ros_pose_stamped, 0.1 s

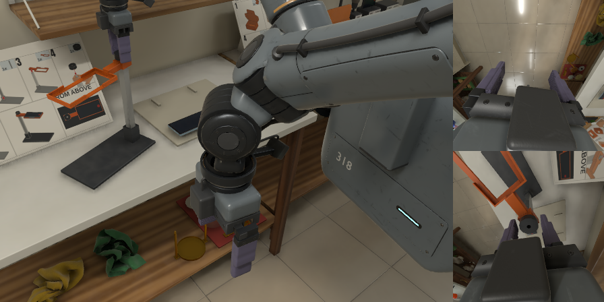R 267 -742 298, -1 -1 -100, 10 -99 1, 49. L 315 -58 304, 0 0 -100, 0 -100 0, 94. Base. Camera 511 275 771, -39 -68 -62, -88 47 5
right_pose: {position: {x: 0.2668, y: -0.7424, z: 0.2985}, orientation: {x: 0.999, y: 0.052, z: -0.006, w: 0.004}}
right_gripper: {position: 0.0490}
left_pose: {position: {x: 0.3153, y: -0.0581, z: 0.3044}, orientation: {x: 1.000, y: 0.001, z: 0.000, w: 0.000}}
left_gripper: {position: 0.0940}
base: {forward: 0.0000, left: 0.0000, turn_left: 0.000}

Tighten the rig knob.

right_pose: {position: {x: 0.2662, y: -0.7432, z: 0.2985}, orientation: {x: 0.955, y: 0.296, z: -0.008, w: 0.002}}
left_pose: {position: {x: 0.3152, y: -0.0580, z: 0.3043}, orientation: {x: 1.000, y: 0.001, z: 0.000, w: 0.000}}
base: {forward: 0.0001, left: 0.0001, turn_left: 0.000}
